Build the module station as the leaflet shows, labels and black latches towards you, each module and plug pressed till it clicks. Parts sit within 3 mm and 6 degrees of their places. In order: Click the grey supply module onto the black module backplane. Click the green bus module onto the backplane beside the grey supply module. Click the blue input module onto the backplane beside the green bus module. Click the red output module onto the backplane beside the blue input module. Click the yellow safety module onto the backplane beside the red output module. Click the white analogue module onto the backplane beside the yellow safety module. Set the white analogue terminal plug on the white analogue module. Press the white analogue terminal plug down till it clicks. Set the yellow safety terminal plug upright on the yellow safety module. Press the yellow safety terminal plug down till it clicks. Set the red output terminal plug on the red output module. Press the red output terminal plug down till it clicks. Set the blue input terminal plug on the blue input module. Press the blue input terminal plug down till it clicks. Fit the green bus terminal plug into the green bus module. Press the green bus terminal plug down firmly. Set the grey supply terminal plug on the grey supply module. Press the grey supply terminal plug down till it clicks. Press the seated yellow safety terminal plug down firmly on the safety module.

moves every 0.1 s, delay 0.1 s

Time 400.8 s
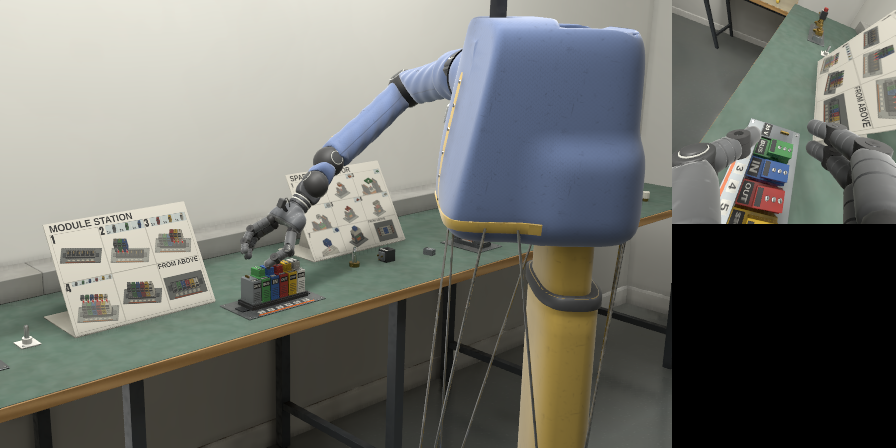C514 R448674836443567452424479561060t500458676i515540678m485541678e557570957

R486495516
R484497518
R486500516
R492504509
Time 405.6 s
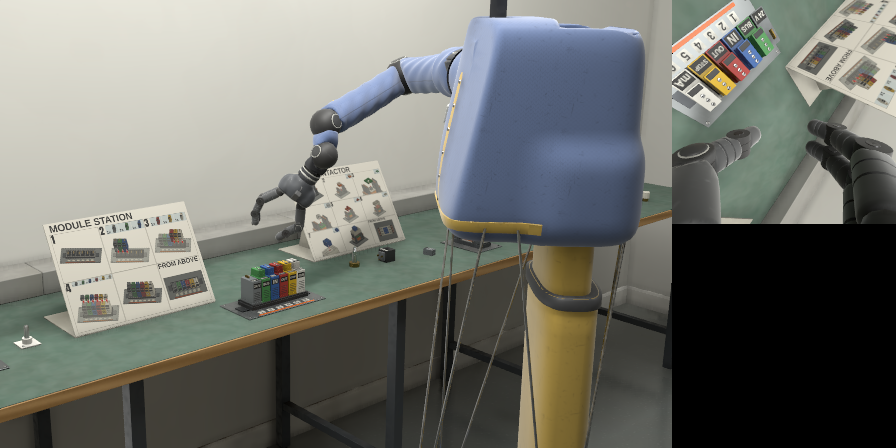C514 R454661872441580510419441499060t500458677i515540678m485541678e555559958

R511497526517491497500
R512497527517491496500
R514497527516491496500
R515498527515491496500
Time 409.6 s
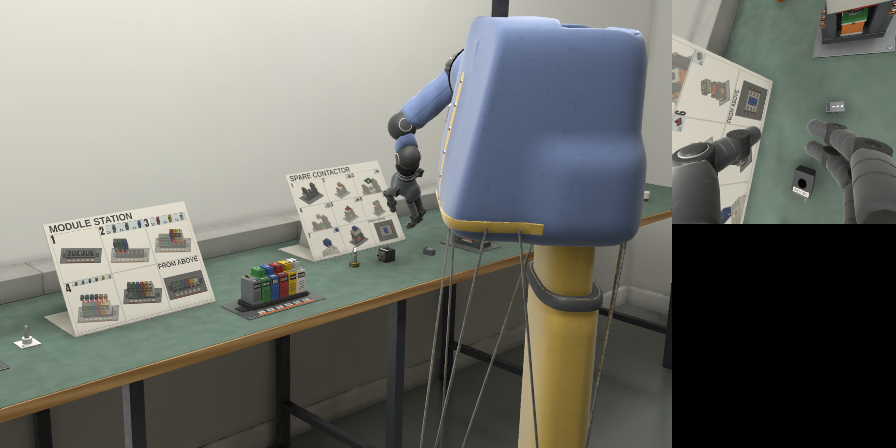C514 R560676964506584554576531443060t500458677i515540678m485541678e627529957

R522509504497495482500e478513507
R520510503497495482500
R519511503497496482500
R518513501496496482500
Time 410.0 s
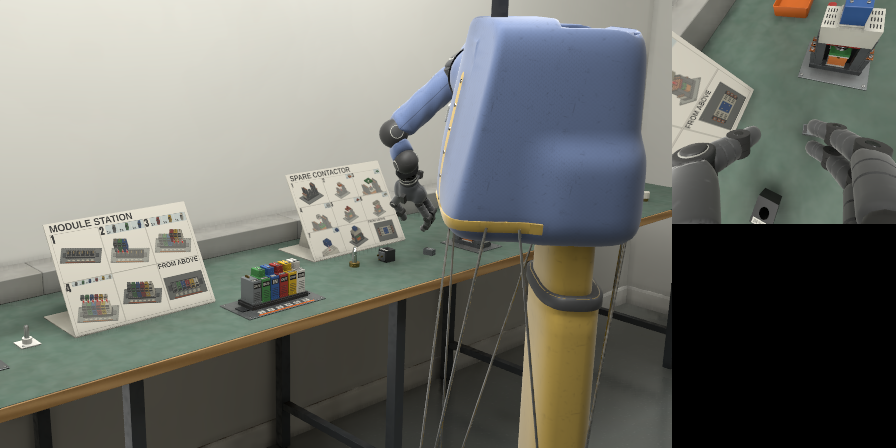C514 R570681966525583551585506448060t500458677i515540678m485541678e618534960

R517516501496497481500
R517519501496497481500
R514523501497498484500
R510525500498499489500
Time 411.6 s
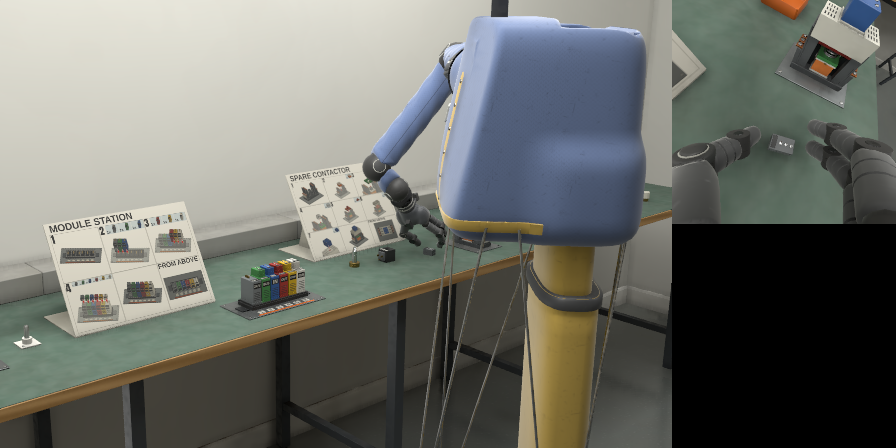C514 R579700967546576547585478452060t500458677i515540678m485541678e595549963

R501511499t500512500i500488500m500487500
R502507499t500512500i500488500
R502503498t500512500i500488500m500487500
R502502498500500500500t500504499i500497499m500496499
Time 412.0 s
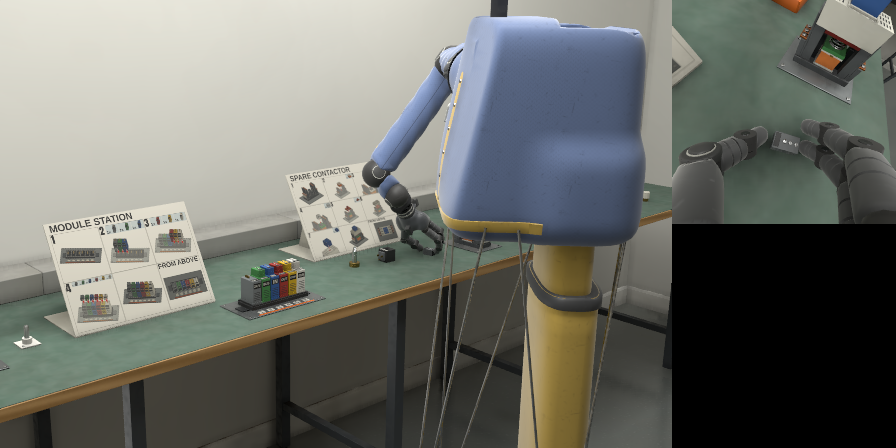C514 R579702967545576547585479452036t500470676i515528678m485528678e593551963

Rt500517495i500486496m500485496
R502501499t500532486i500475490m500474490
Rt500541478i500468486m500465485
Rt500536480i500478490m500464484
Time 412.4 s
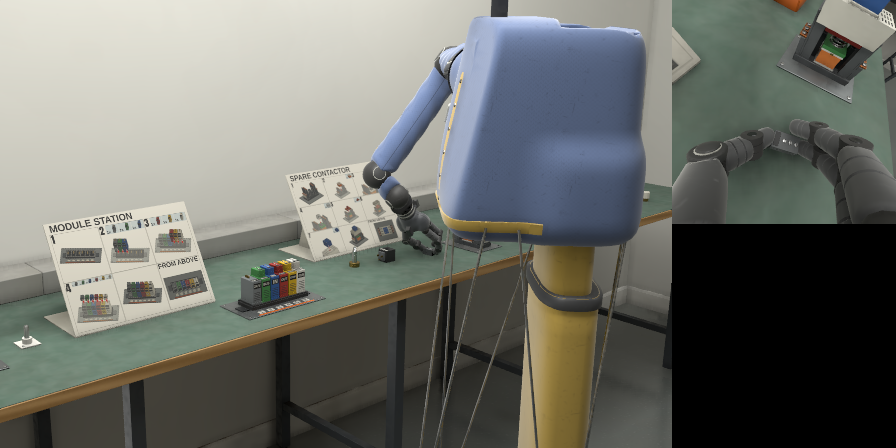C514 R579703967546576547585478452014t500481673i515505670m485530679e593551963

R501498499t500529485i500491497m500461484
R501493499t500520492i500503504m500463487
R501486499t500514495i500508505m500467489
R501477499t500510497i500511506m500471491
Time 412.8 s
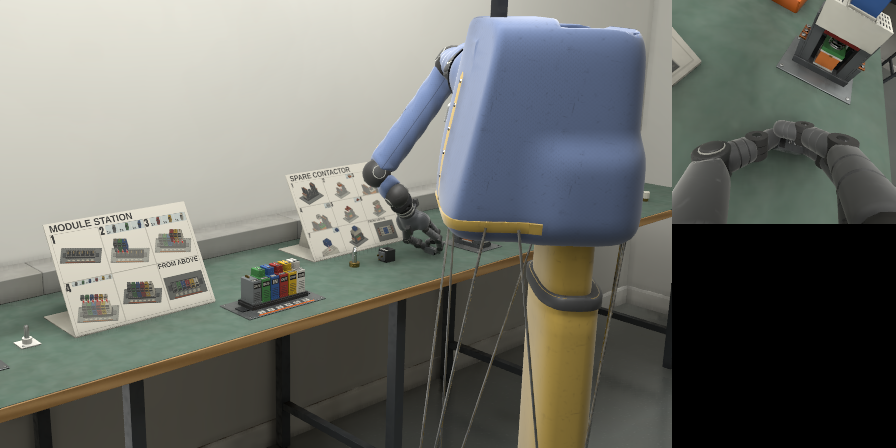C514 R579700967546576547585478452010t500483673i515498668m485533680e595550963

R501471498t500505499i500512506m500476493
R501471498t500500501i500513506m500481495
R501476499t500498501i500512504m500485496
R500485500i500509503m500488497
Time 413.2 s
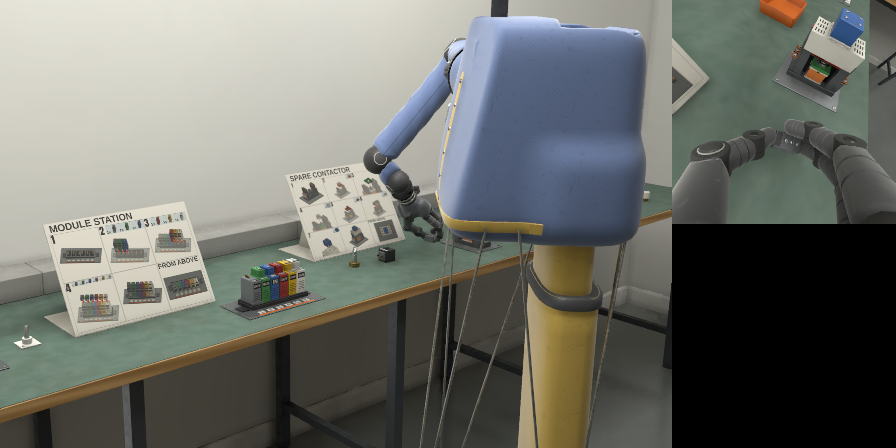C514 R579688967545576547585479452024t500475677i515515676m485527679e601544963

Rt500500499i500507502m500491498
hold
Rt500505498i500502500m500491497
R500497498t500510497i500497499m500490497
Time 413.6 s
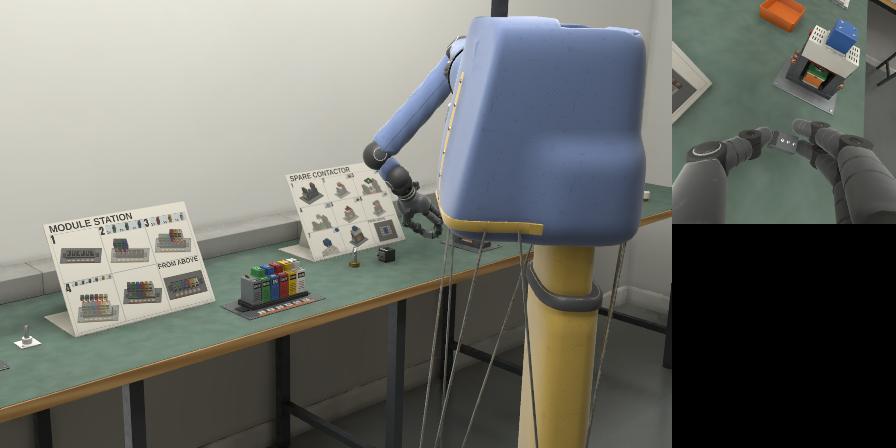C514 R579688967546576547585478452027t500473676i515520677m485525678e602543963

R497487497501501504500t500516495i500492497m500485495
R492478497503501509500t500521493i500489496m500481494
R488477497504502514500t500519493m500480493e523474496
R486481496504503517500t500520492i500493497m500476491e522472495
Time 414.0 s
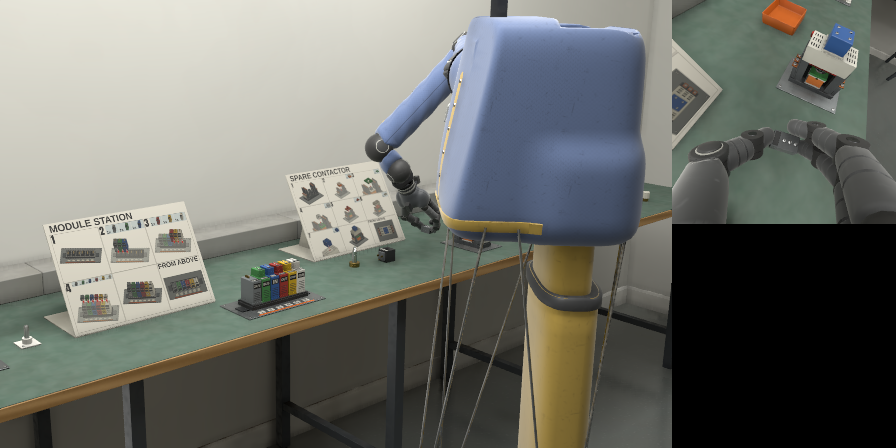C514 R574680967535580549586494449019t500478676i515510673m485528679e608536962

R483484496504504518500t500523490i500493497m500471489e524476494
R481487495504504518500t500526488i500491497m500467487e525482494
R480489495504504518500t500530485i500490496m500463484
R480489495504504518500t500533482i500490495m500460482
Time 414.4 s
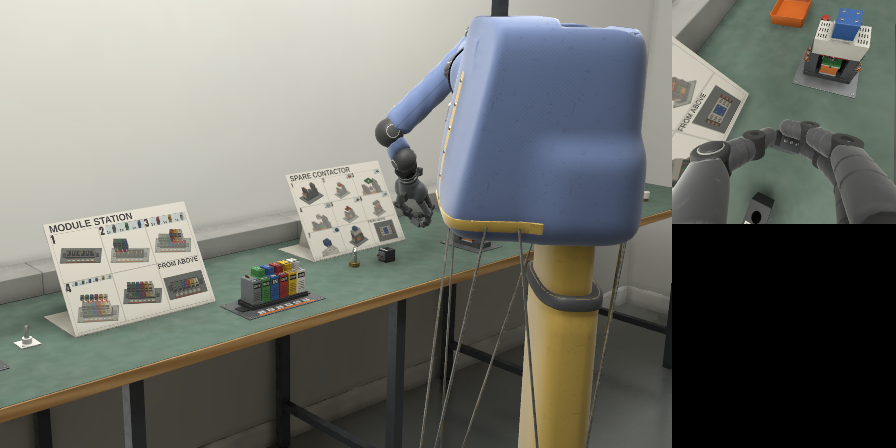C514 R566676965518583553582517445013t500480675i515501670m485529679e617528959

R480490493503505518500t500535480i500491495m500456479
R478490492502506518500t500533482m500454479
R477491492502507517500t500533482i500495498m500451477
R475492491502507517500t500532483i500496499m500450477
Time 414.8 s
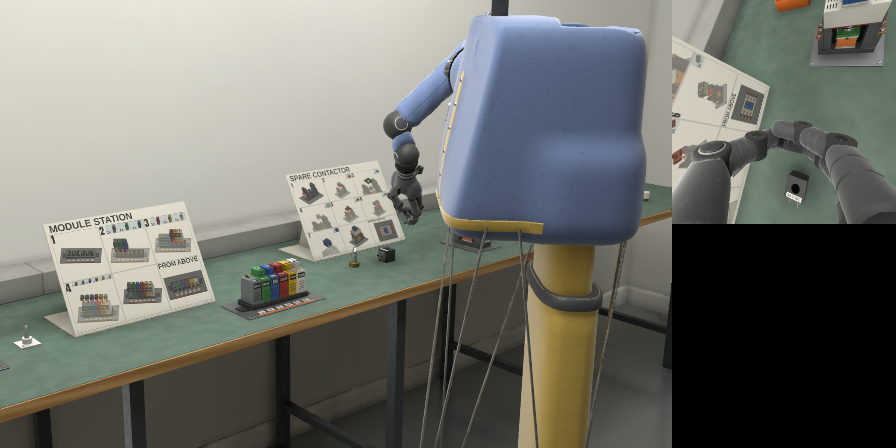C514 R554672963500583556567542439008t500483673i515495667m485531680e623525958

R474492490501507517500e514500496
R473492490500508517500t500528486i500499500m500453479
R472492489499509517500t500531483i500497498m500450476
R472493488498509517500t500527487i500501500m500453479
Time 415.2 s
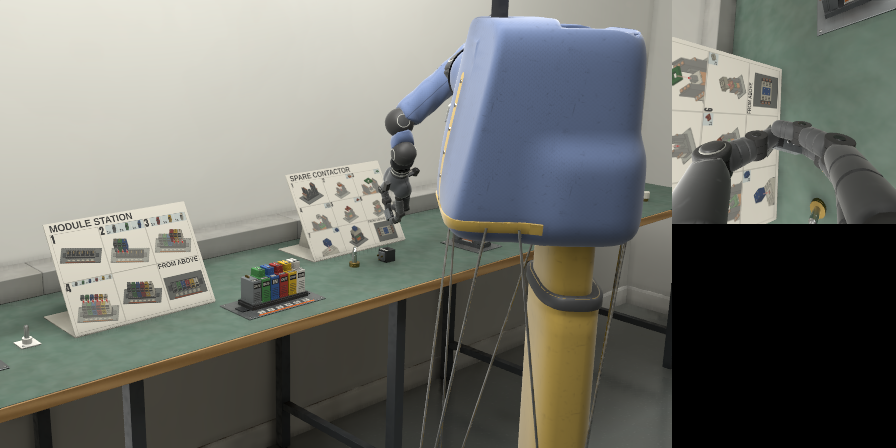C514 R542669959487581557546556431008t500483674i515494667m485531680e625526957

R471493487498509516500t500522490i500504502m500457482
R470493485497509515500t500518493i500507503m500460484
R469494484496510515500t500515495i500508504m500463486
R470494484496510515500t500520492i500503502m500460484e496512502
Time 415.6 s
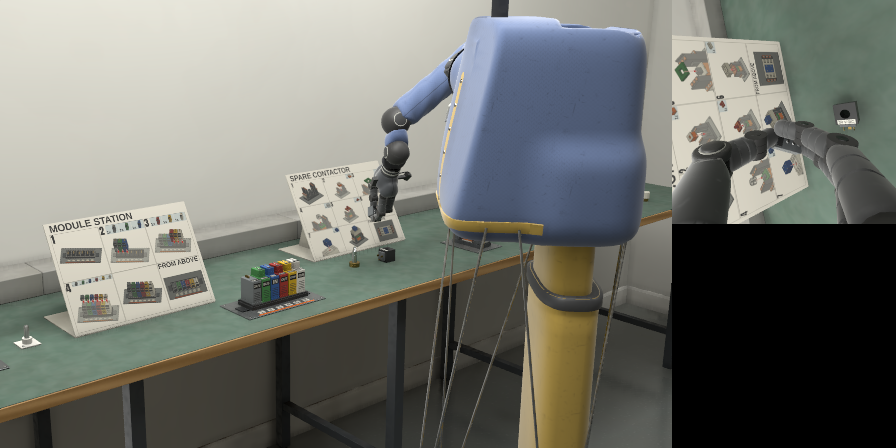C514 R528667953477579556521561423013t500480675i515501670m485529680e622529958

R470494483495510515500t500526488i500497499m500458482e496512502
R470494481494510514500t500530485i500493497m500457481e490509502
R471495480494510513500t500532483i500493495m500456479e485509503
R471495480493510513500t500531485i500495498m500455480e486510504
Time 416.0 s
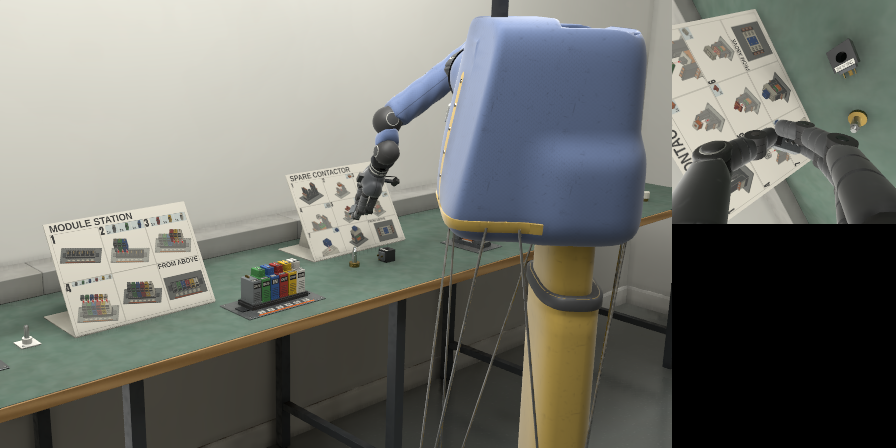C514 R515665946468578554496555417009t500481675i515495667m485530680e617535960

R471495480492510514500t500528487i500499500m500459483
R472495479492511513500t500523490i500504503m500461485
R472494477492511512500t500524489i500503502m500461484
R472495476491510512500t500522490i500504502m500463485
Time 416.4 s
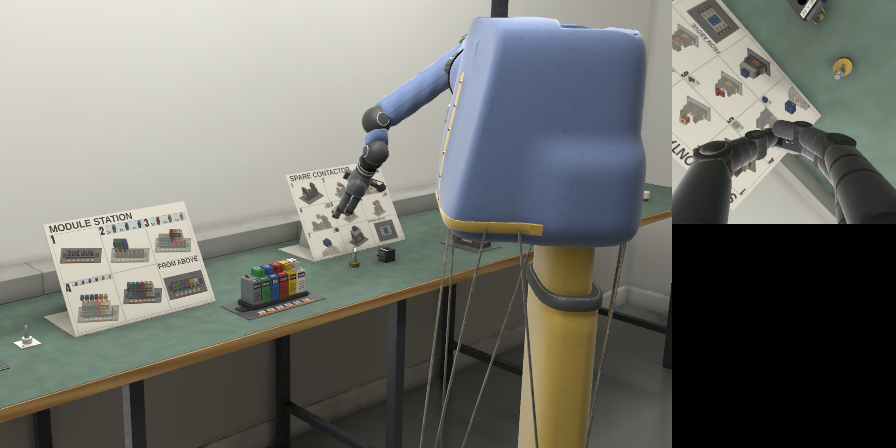C514 R502664937462578550472541413010t500481675i515497669m485530680e607540962

R473496476491510512500t500520491i500503501m500464486
R474496475491511512500t500519492i500503501
R475496474490511511500i500502501m500461484
R476496474489510511500
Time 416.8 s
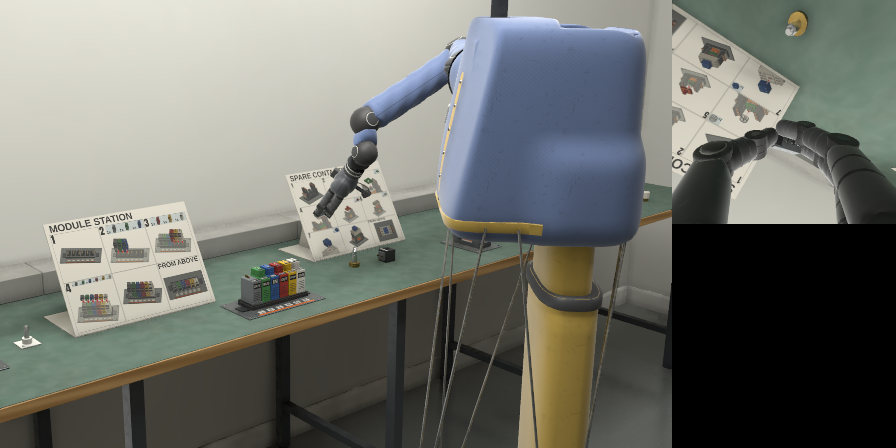C514 R491663928456577546454525415012t500481676i515500670m485530680e597546963

R476497473489510510500
R476497472489511510500
R477497472489511510500
R478497471489510509500
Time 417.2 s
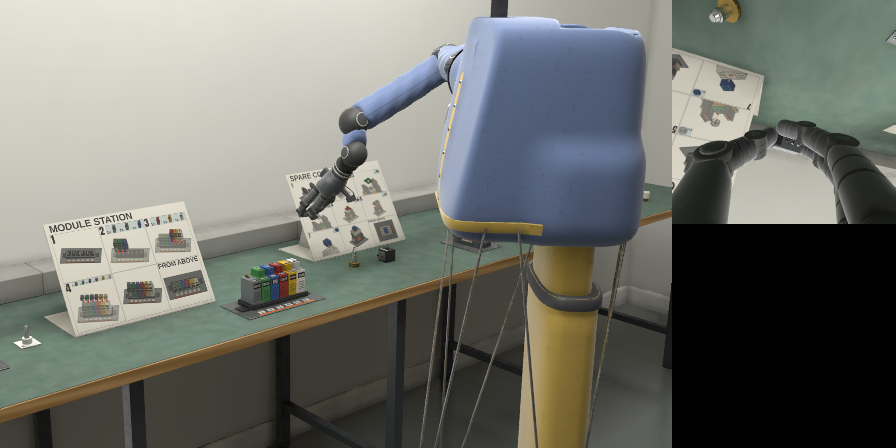C514 R479663915451577540437499422012t500481676i515500671m485530680e586551963

R479497470488510509500m500462484
R479497470487511508500t500519492
R480497469487511508500
R481498469488510508500t500520492e478506497
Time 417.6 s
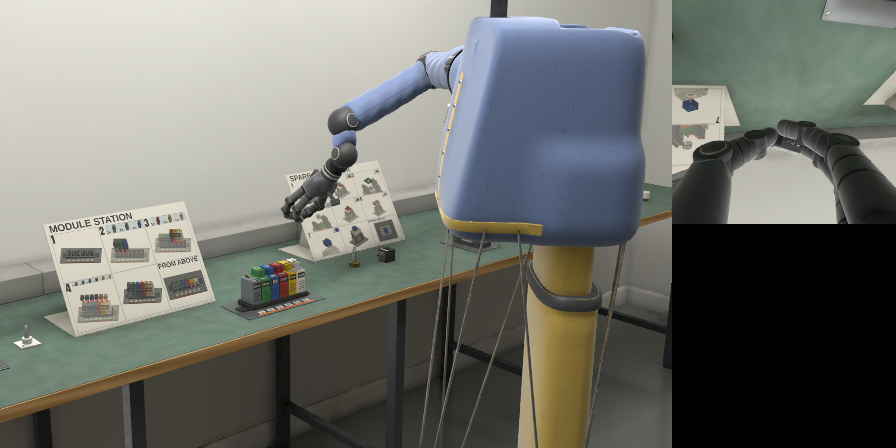C514 R470662904447578534428480434012t500480676i515500671m485530680e574557962

R482499469487510507500e479505496
R483498468486510507500e480507496
R484498468486510506500t500517493i500502501m500465486e481509494
R484497467486511506500t500520492i500501501m500463485e481508494
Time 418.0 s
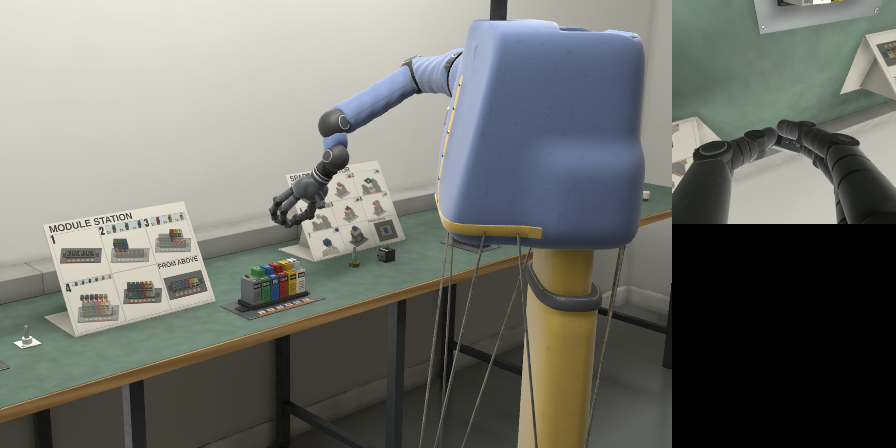C514 R461662889443578526421458455013t500480676i515501671m485529680e562561960

R486498467486511505500t500517493i500503501m500465486e482507494
R487501466485510504500t500519492i500500499m500463485
R487500467485509503500i500500499m500464485
R488499468485509503500i500499500
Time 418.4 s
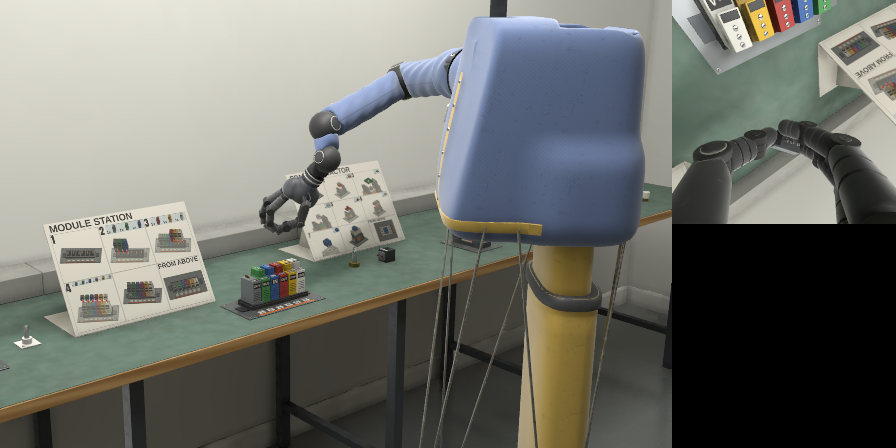C514 R455663877442580518419447476013t500480676i515502671m485529680e552565957

R489499468484510502500t500521491i500499500m500462484
R490500468484509502500t500522491i500498500
R491500469484509501500
R493500469484508500500t500521491i500499500
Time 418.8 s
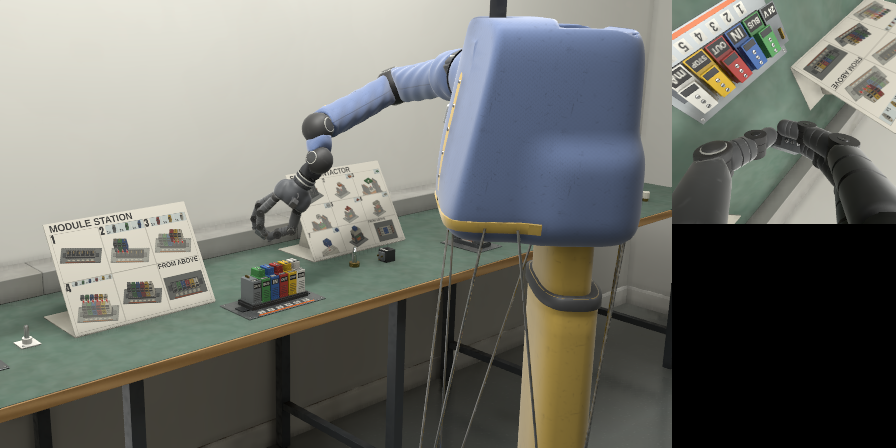C514 R450664863442581508419442502013t500480676i515500671m485529680e545568954

R493501471484508499500t500520492i500501500m500464486e496502499
R494502472483507498500t500519493m500466487e500500500
R495501473483506498500
R496501474483506498500t500518493i500502501m500464486
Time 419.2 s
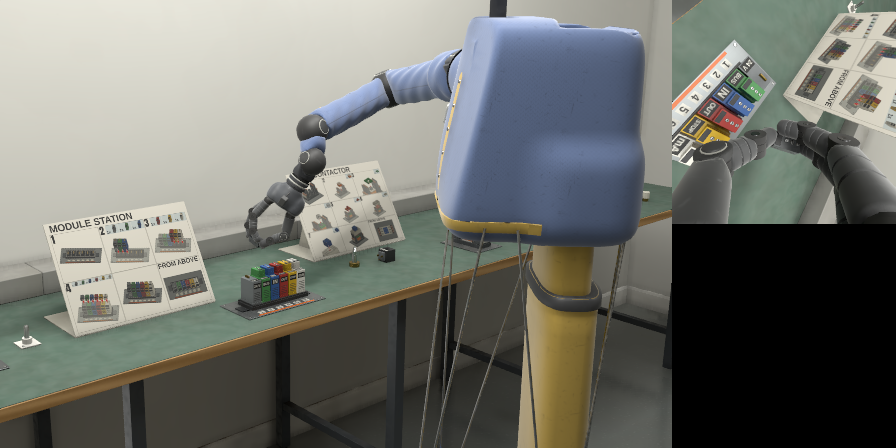C514 R446665851444583494419447525013t500480677i515501671m485529680e542570953

R496502475482506497500m500465486
R497503476482505496500t500517493i500502501m500467487
R497503478482504496500i500502501m500469488
R498504478482504496500t500516494m500468488
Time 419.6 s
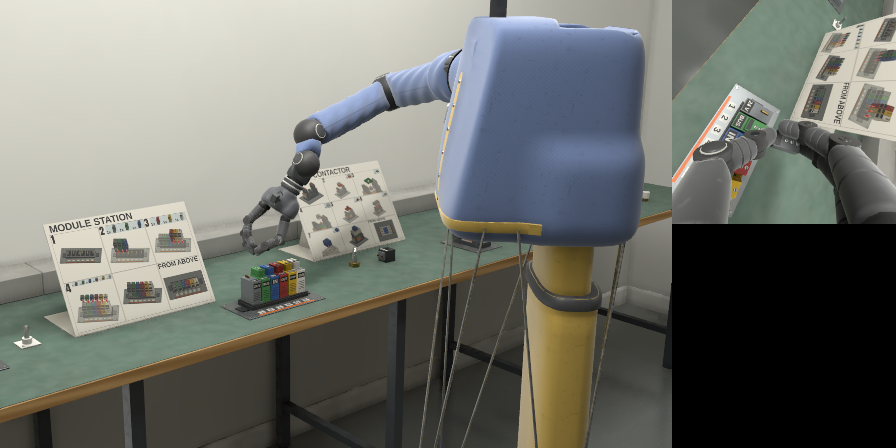C514 R444667840448582477419461545014t500479677i515503672m485529680e543573953

R498506479482504496500m500467487
R499509481483503497500m500466486
R500513486487502498500t500517493
R501516492492501499500e505505500
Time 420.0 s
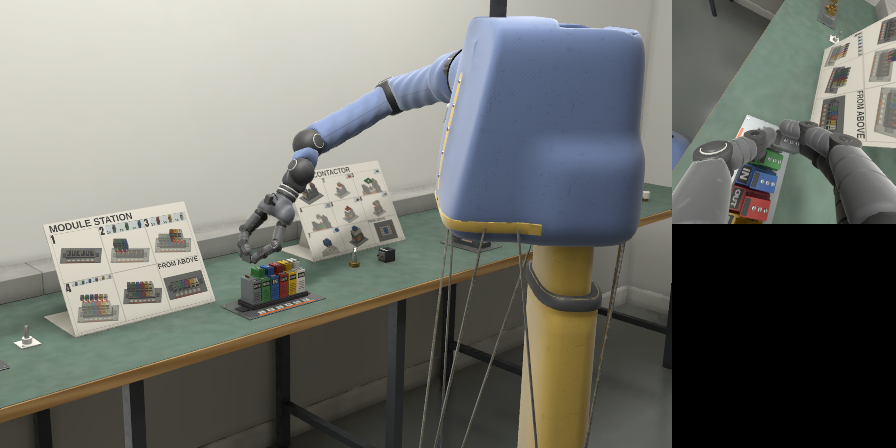C514 R443672832450577461420477556015t500478677i515503672m485528679e545576953

R502511496
R501503499499500500500t500520492i500499499m500466486
Rt500515495i500502501m500470489
Rt500509497i500507503m500475492
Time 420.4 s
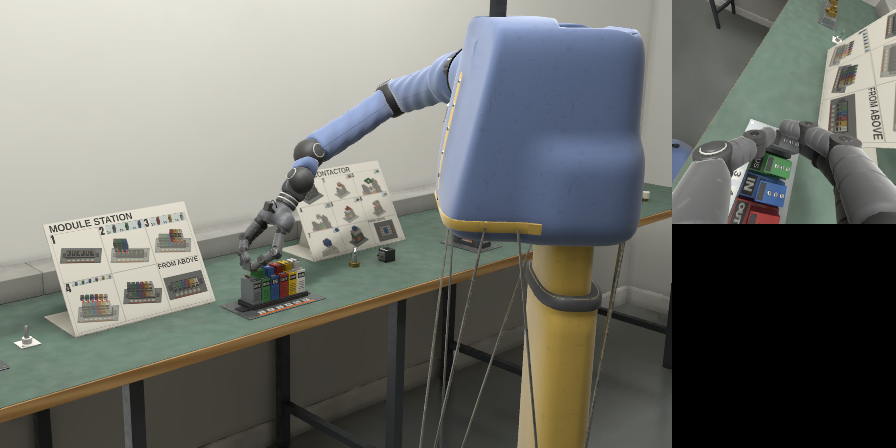C514 R443675831451576458421480557016t500478677i515504672m485528679e546577952

Rt500508497i500508503m500477492
Rm500478493
Rt500511496
Rt500515495i500499500m500478493
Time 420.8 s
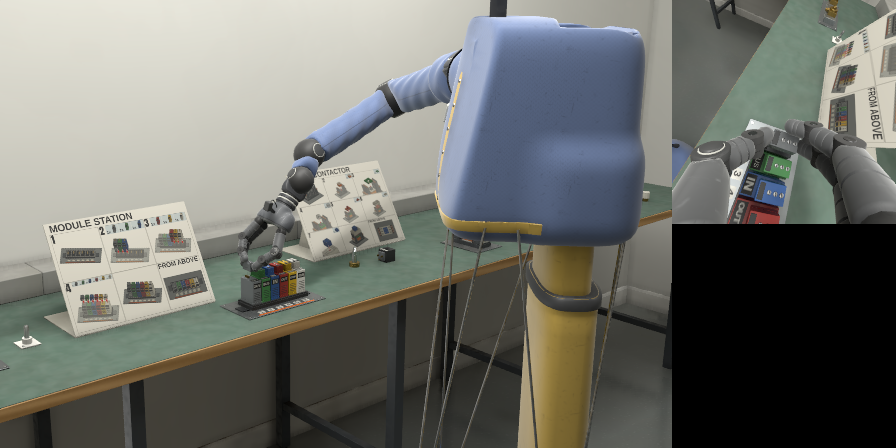C514 R443675831451576458421480557021t500476678i515511675m485526679e546577952

Rt500517494i500497499m500477492
Rm500476492
hold
R499502500499500500500m500476492
R498506501
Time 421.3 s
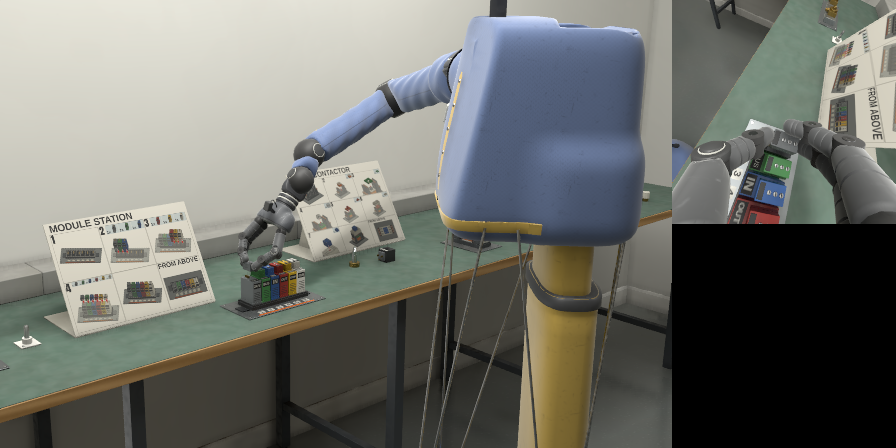C514 R443676831451576458421480557019t500476677i515508674m485526679e546577952

R499507500
R500507500t500515495m500477492
R501506499
R501504499
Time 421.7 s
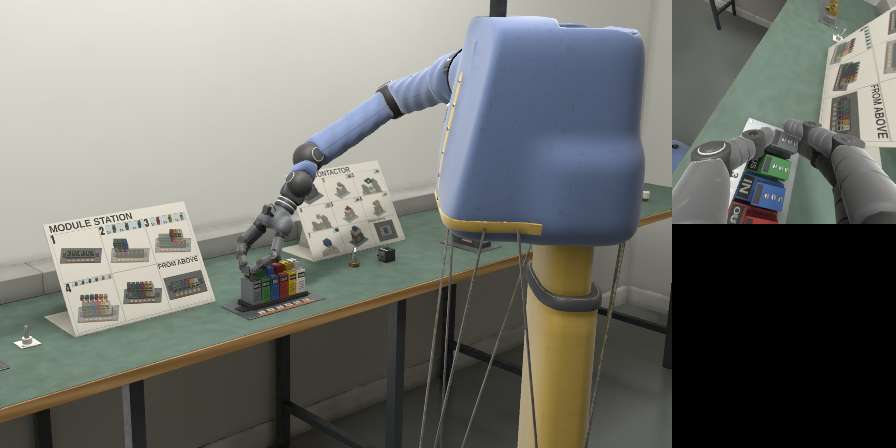C514 R442679831451576457420481557019t500476677i515508674m485526679e546579952

R501501499
Rt500514495i500501500
hold
hold
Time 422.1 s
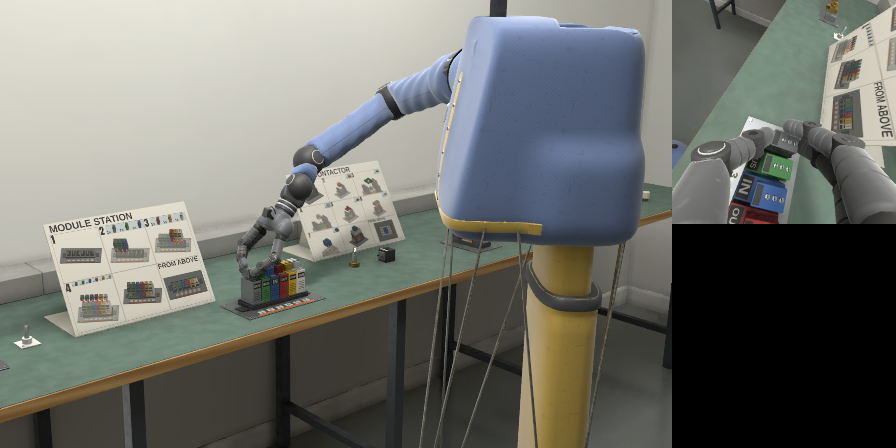C514 R442680831451576457420481557019t500476677i515508674m485526679e546579952

R502499498t500515495
R503500498i500499500
R503501498501501502500
R503501497503502502500
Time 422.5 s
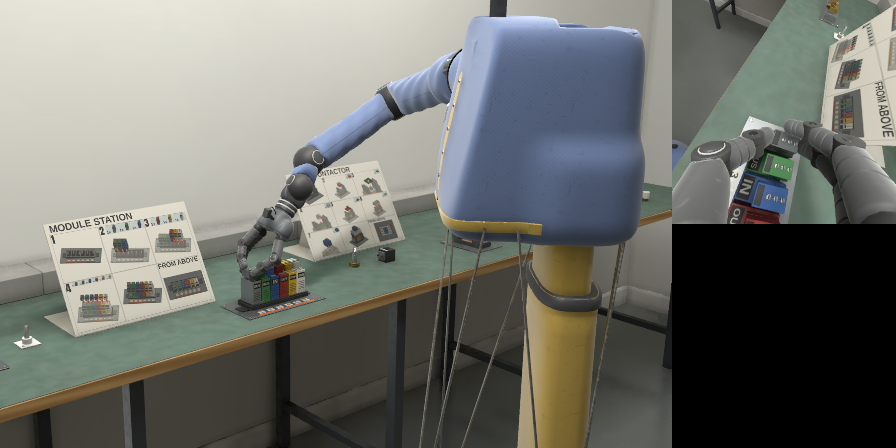C514 R443680831450576458421479558019t500476677i515508674m485527679e546580952

R503501497503502502500t500517494i500499500m500475492
R503501497502502502500t500520492i500497499m500473490
R503500497t500522491i500495498m500470489
Rt500523490i500494497m500468487
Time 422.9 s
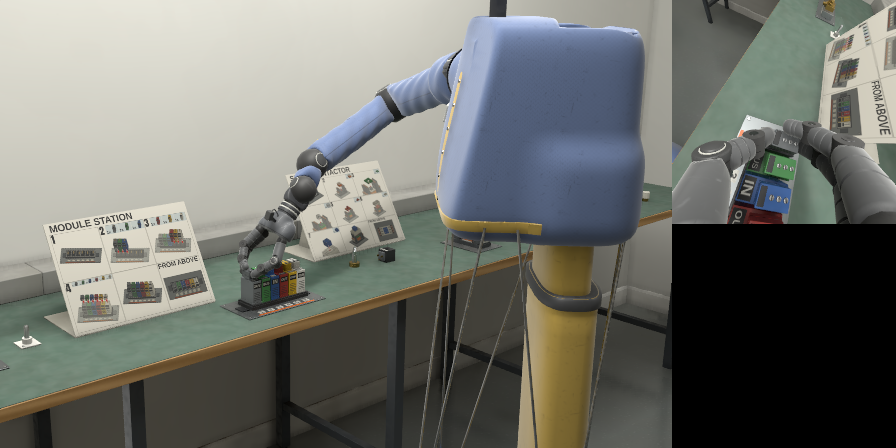C514 R443681831447576462423475559017t500478677i515507673m485528679e546581951

R502500498t500525489i500494497m500466486
Rt500526488i500495497m500464485
Rt500524489i500497499
Rt500523490i500499500
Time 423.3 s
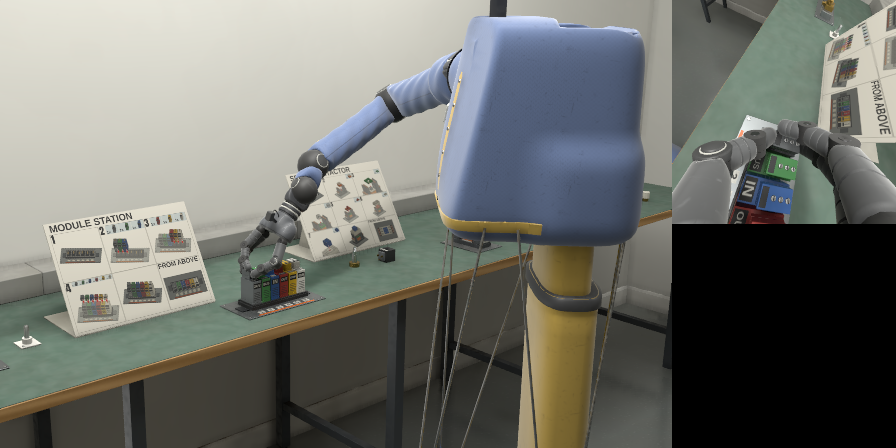C514 R443681831447576462423475559012t500480676i515500670m485529680e546581951

R502499498501500500500i500501501m500464486
R502501498502501501500
R503503497502502501500t500522491m500466487
R503505497502502501500
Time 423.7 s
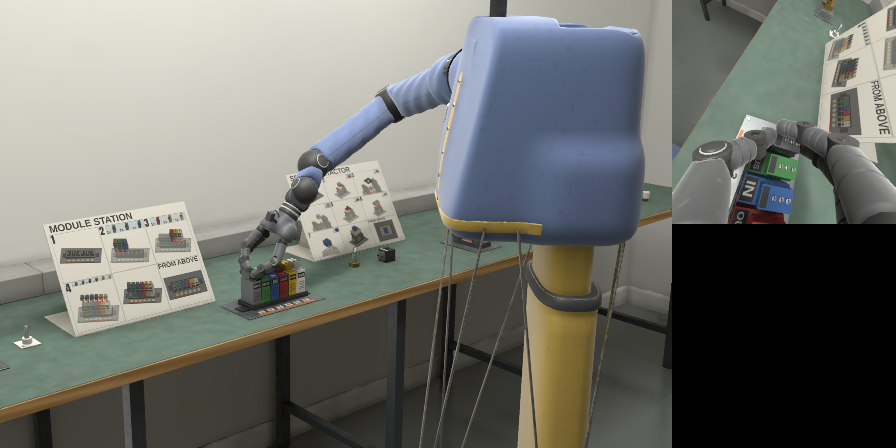C514 R443681831445576464424474559012t500480676i515500671m485529680e545582951

R503506497502502501500t500519492i500501500m500466487
R502504498t500516493
R501502499t500511496m500473492
R501501499t500503499m500490498
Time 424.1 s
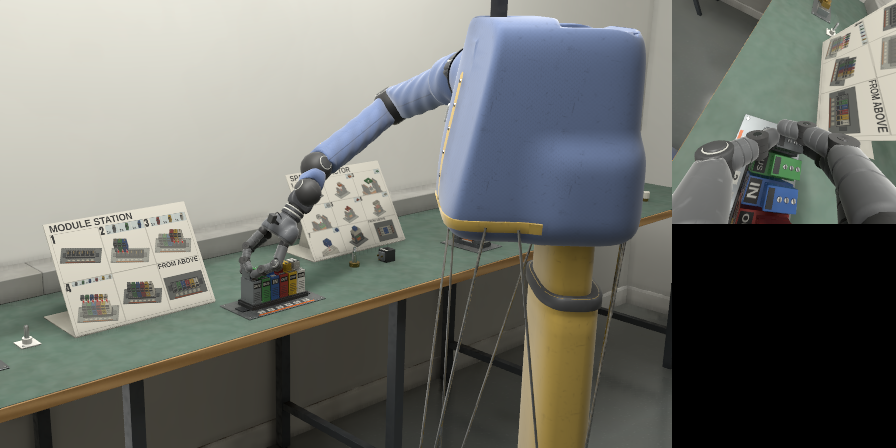C514 R444682830444576467426472560012t500483675i515501671m485533680e545583951

R501500499t500499500m500499500
Rt500497500i500502500m500501500
Rt500496500i500503500m500501499
Rt500494501i500505501m500502500
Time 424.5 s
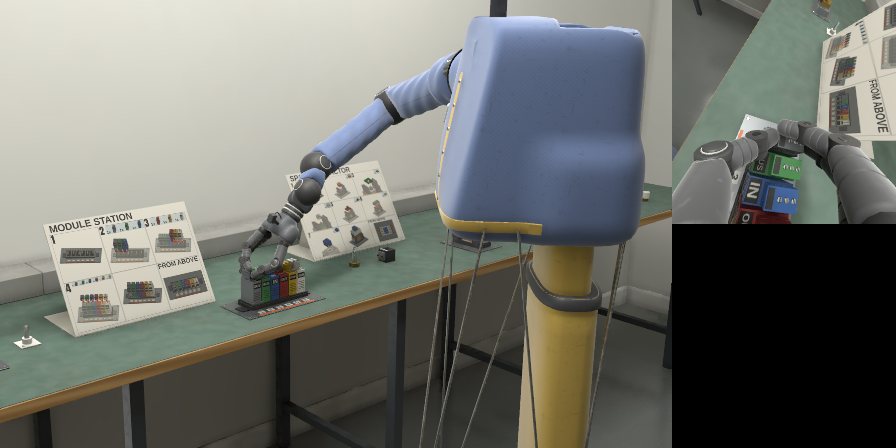C514 R444682830444576467426472560015t500482674i515502671m485536680e545583951

Rt500483502i500523505m500507498
Rt500471502i500532506m500515497
Rt500467502i500530505m500510498
Rt500468502i500519503m500503500
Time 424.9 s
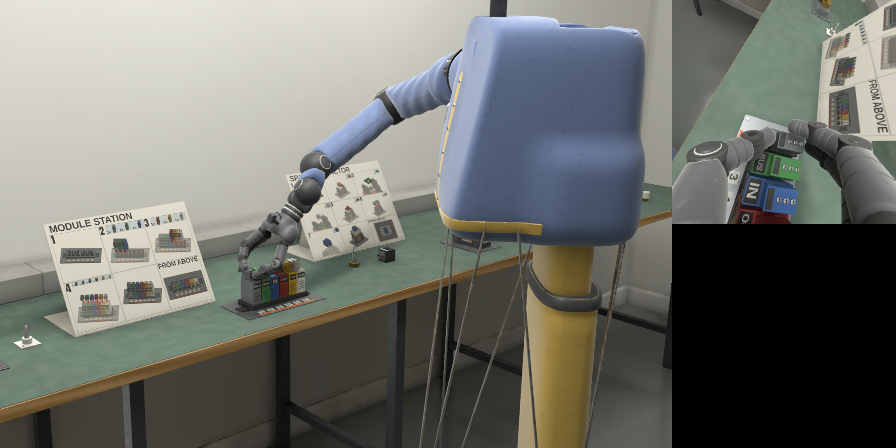C514 R444681830444576466426472561041t500472674i515526676m485545678e545582951

Ri500509501m500495500
Rt500502501i500504501m500493500
Rt500511501
Ri500502500
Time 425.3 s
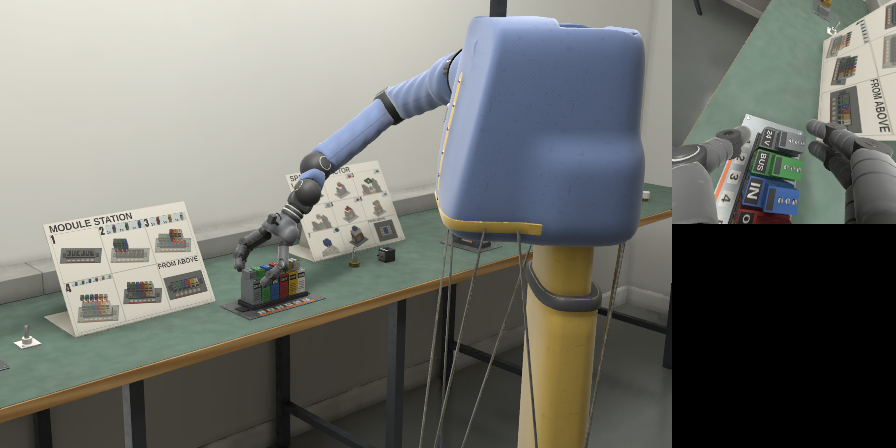C514 R444682830444576467426472561067t500452677i515539678m485542678e545583951

Rt500506500i500501500
hold
hold
hold
R500497499
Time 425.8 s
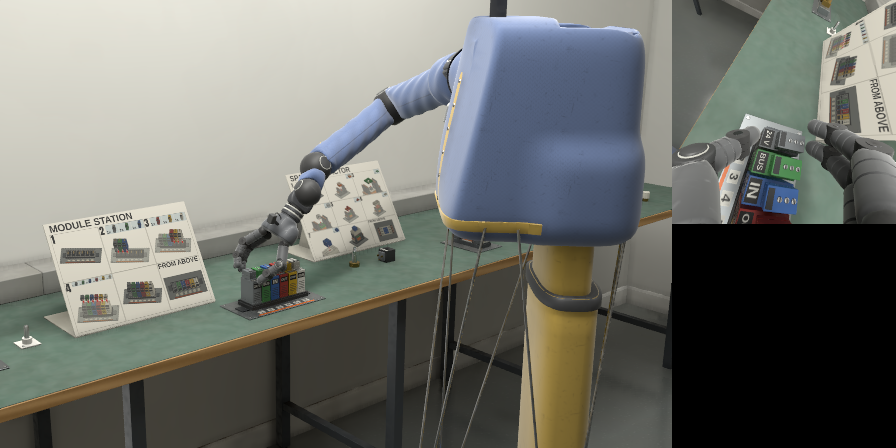C514 R444682830444576467426472561061t500457677i515540678m485541678e545583951

R501496499500499500500
R501495499499498499500
R500492499497498498500
R500488500496497497500
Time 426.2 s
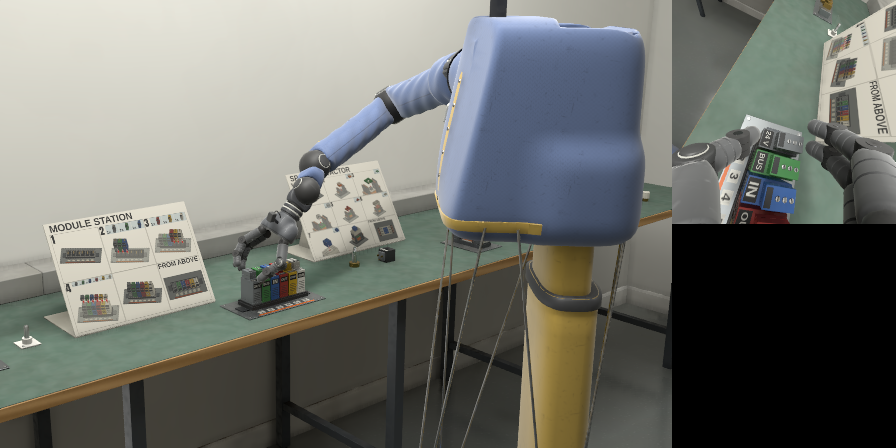C514 R444680830446576464424474560061t500457677i515540678m485541678e545581951

R497483503495496497500
R495480506496496497500
R496486504498498498500
hold
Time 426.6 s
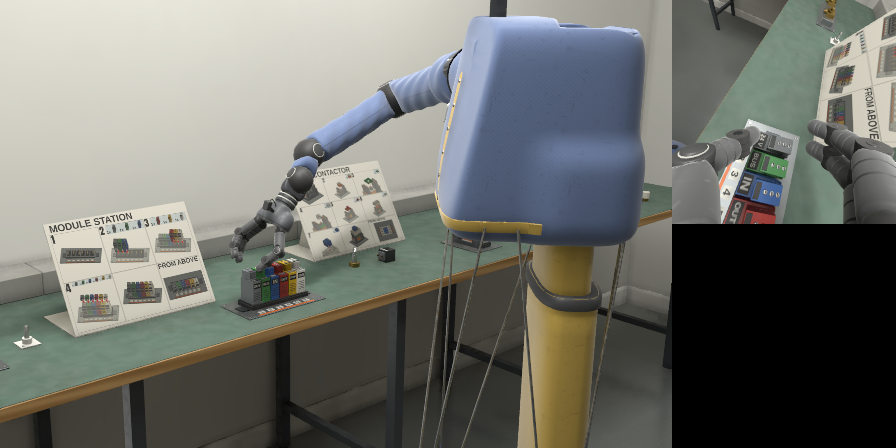C514 R442674832451576457420480557061t500457677i515540678m485541678e547577953

hold
hold
R493497506
R486495513
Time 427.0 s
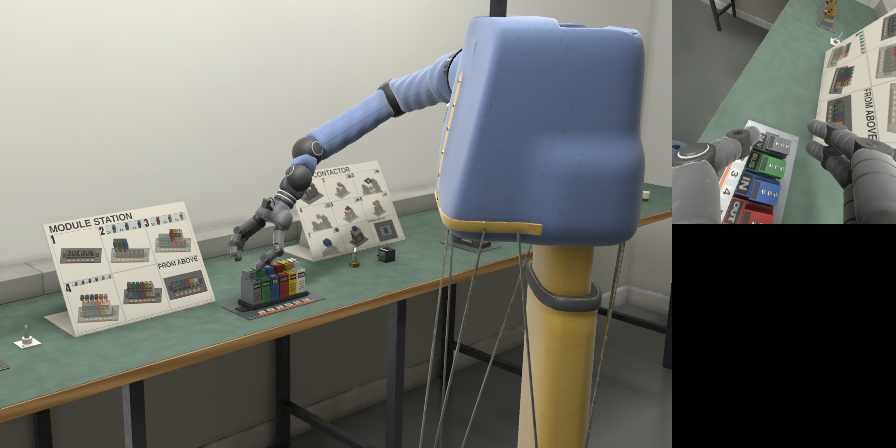C514 R441673833451576457420481557061t500457677i515540678m485541678e547577953

R484497515e500493502
R486500513
R492504507
R498507501
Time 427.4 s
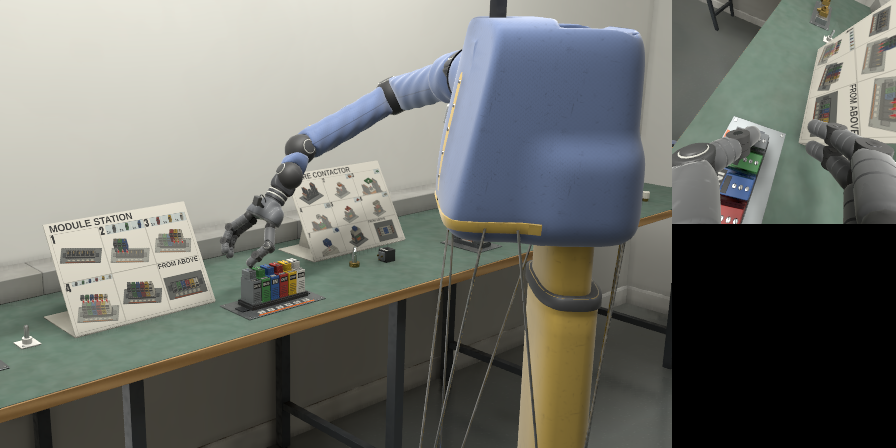C514 R435675839451576457420481557061t500457677i515540678m485541678e546575953

R502508498
R503508498t500501500
R503512498
R503516499
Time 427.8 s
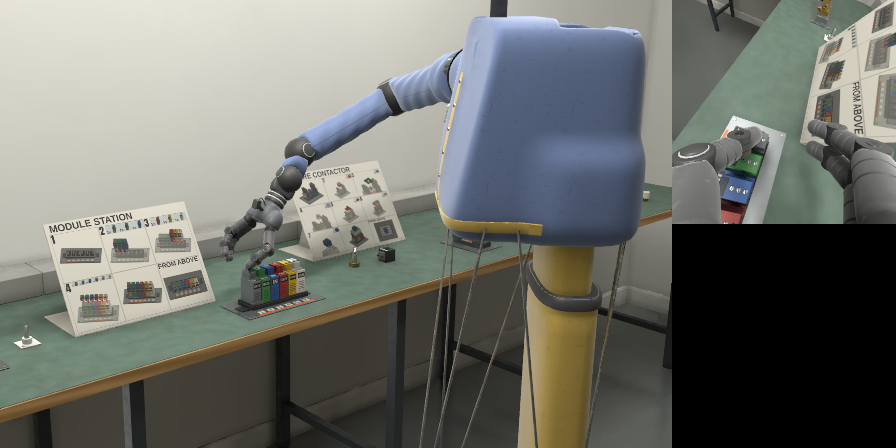C514 R435676838451575456420482557056t500462675i515540678m485541678e546576953

R502518499t500496501
R501519500t500493502
R500519501t500491503
Rt500488504
